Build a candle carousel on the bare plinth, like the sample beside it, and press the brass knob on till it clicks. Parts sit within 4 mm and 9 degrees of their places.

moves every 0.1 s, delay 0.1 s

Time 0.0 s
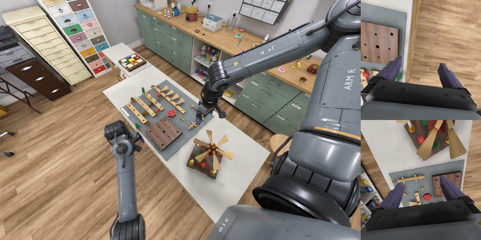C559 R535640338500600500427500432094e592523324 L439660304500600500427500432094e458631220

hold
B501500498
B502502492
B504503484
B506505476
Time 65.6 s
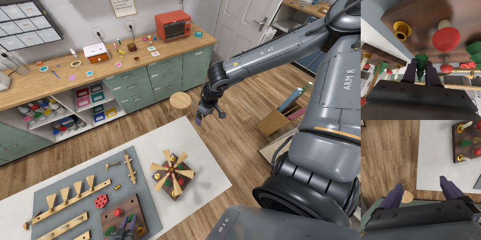C559 R534643340500600500428500431094e591526326 L438695224501579562400500503026e429606112

L499502499499500500500
L499503498
hold
L500502498
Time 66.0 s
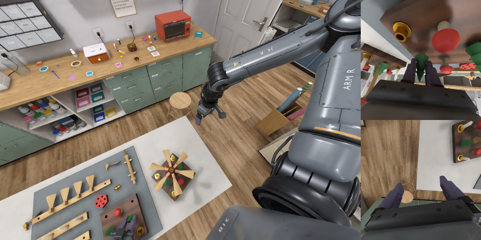C559 R534643340500600500428500431094e591527326 L438696223502579561400500503026e429606112

hold
L501501499
L502502500
L502501501
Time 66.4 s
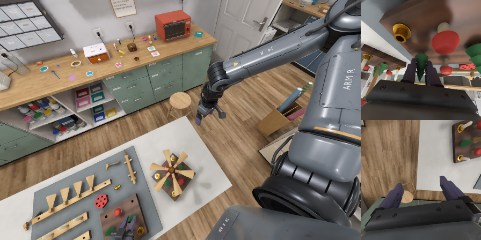C559 R534643340500600500428500431094e591527326 L438696223501579561400499503026e429606112

L501501502500500500500
L500501502
L499501502
L498501501
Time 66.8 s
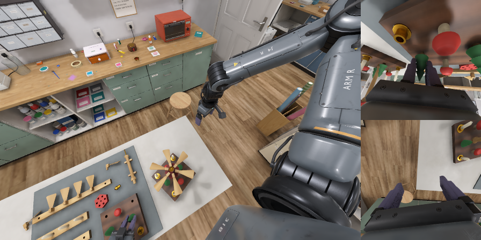C559 R534643340500600500428500431094e591526326 L438696223501579561400499503026e430607112

L498501500
L499501500
L500501500
L500502500
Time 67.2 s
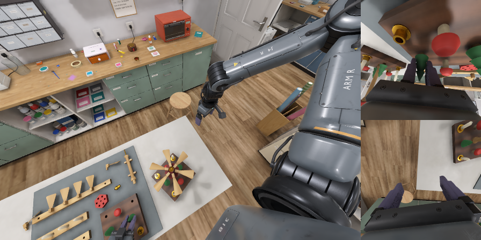C559 R534643340500600500428500431094e591526326 L438697223501579561400500503026e430607112

hold
hold
L500500500500500500510
L500500500500500500508
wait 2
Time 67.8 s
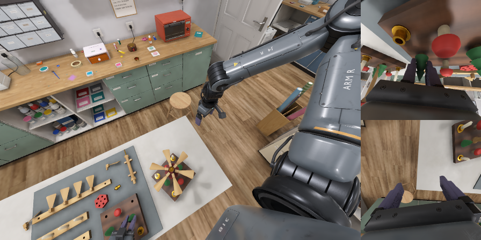C559 R534643340500600500428500431094e591526326 L438697223501579561400499502026e430608112

hold
hold
hold
L500495497
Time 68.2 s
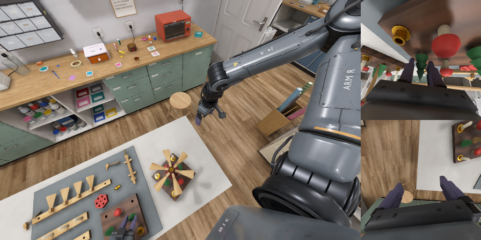C559 R534643340500600500428500431094e591526326 L438697223501579561400499502034e430608112

L500486493
L499474487
L498464483499502501500
L497467484496506503500
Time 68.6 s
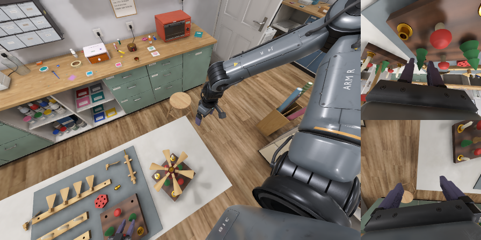C559 R534643340500600500428500431094e591527326 L438689219501579561400499503034e426599110

L494478489493511505500
L489486490491513506500
L482490487490514507500
L477493482490514507500
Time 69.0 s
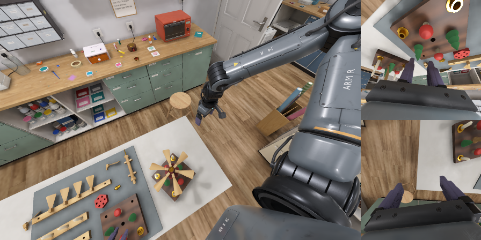C559 R534643340500600500428500431094e591527326 L434679213504586552402492520034e415580114

L474496480490514507500
L471498479490514507500
L470501478490514507500
L469504477490514507500
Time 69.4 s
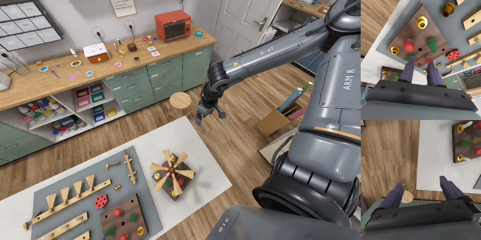C559 R534643340500600500428500431094e591527326 L422678204503593537410487542034e410568119

L470507477490514507500
L472509479490514507500
L475512482490514507500
L479515484490514507500
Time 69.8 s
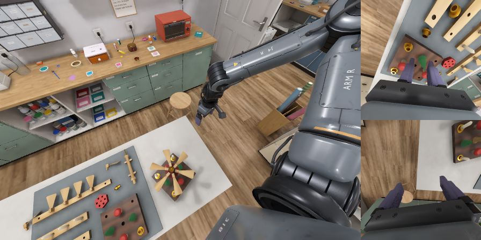C559 R534643340500600500428500431094e591527326 L409681195500597522423485562034e410568119

L485517487490513506500
L491516492492510505500
L495512497495507504500
L498508498497505503500
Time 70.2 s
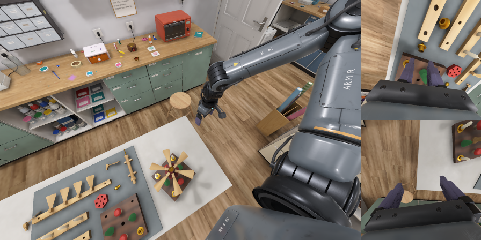C559 R534643340500600500428500431094e591526326 L403688190495599511437488576034e415588116

L499504499498503502500
L500502500
hold
hold
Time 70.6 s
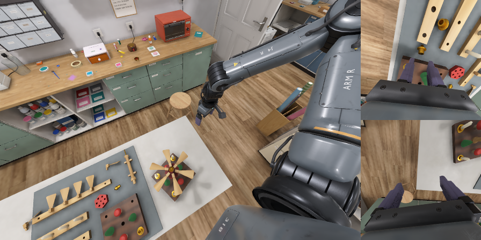C559 R534643340500600500428500431094e591526326 L402690190493599508440489579034e416592116

L500500500
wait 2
L500508501
L499517501500500499500
L499524502
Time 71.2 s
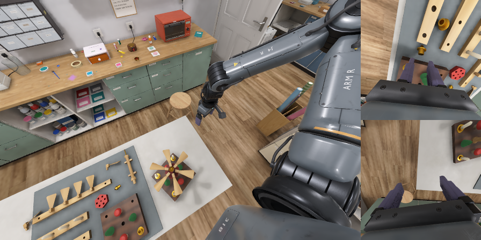C559 R534643340500600500428500431094e591527326 L402692190493599508440489579034e417594116

L497526503
L498525502
L499522502500499500500
L499517501
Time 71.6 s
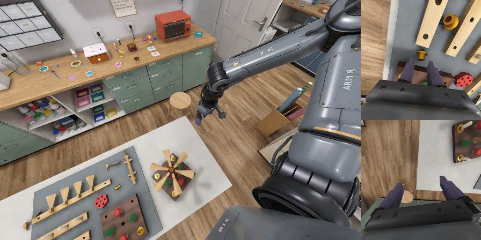C559 R534643340500600500428500431094e591526326 L401702191494599508440489579034e420603118

L499512501
L499507500
L500504500
hold
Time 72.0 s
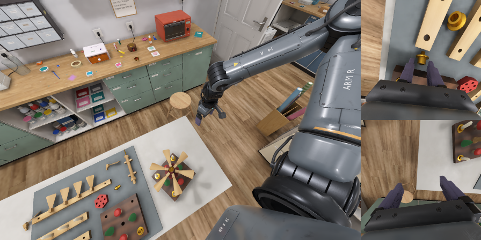C559 R534643340500600500428500431094e591526326 L401708191494599508439490579034e422607119

hold
L500500500500500500466
hold
hold
hold
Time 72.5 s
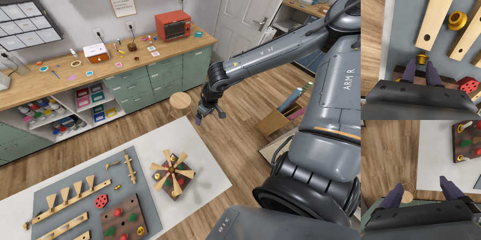C559 R534643340500600500428500431094e591526326 L401708192494599508439490579022e422608120

hold
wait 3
L500491500
L500481500
L499472501502499498500
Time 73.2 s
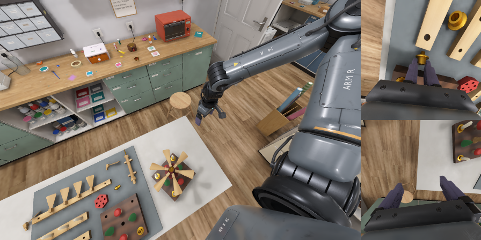C559 R534643340500600500428500431094e591527326 L401707192494599508439489579020e421607119

L500468504504498495500
L501468508507497491500
L502470514510495488500
L502475520511495488500e498491498
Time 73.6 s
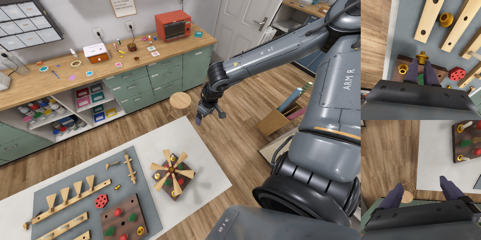C559 R534643340500600500428500431094e591527326 L401695193498599513437489577020e418597117

L501479525511495488500
L501485528511494487500
L499488530511494488500
L499492530511495488500
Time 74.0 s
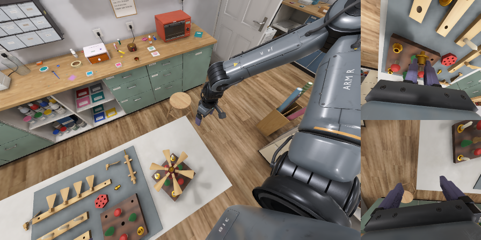C559 R534644340500600500428500431094e591527326 L402684204517593531428490568020e417597118

L499496530511495488500
L500500529511495488500
L500504527511494488500
L500507522512494488500
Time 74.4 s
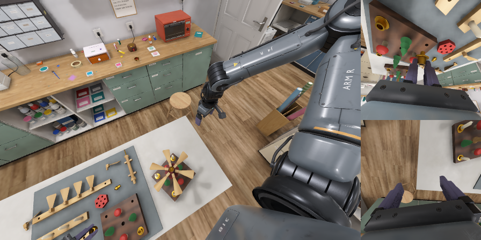C559 R534644340500600500428500431094e591527326 L402682215529584546422493562020e418607123

L500510517511495489500
L500515511509496491500
L500519506506497493500
L500519502503498496500
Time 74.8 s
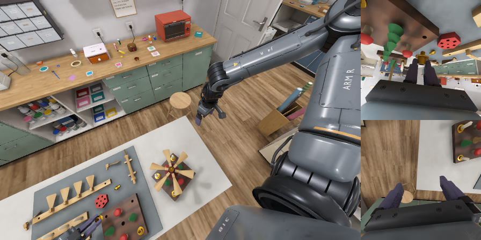C559 R534644340500600500428500431094e591527326 L402687225539567563416498554020e421616128

L500516500
L500511500
L500506500
hold
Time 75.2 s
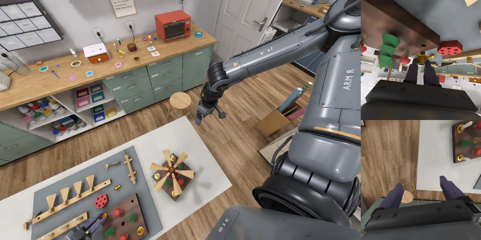C559 R534644340500600500428500431094e591527326 L402693225541564565415500553020e421619132

hold
hold
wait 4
L500502500
L500504499
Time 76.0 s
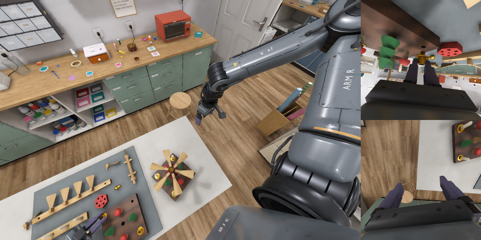C559 R534644340500600500428500431094e591527326 L402694225540564565415500553020e422619132

L500505499
L500505499
L500506500
L500506500499500501500
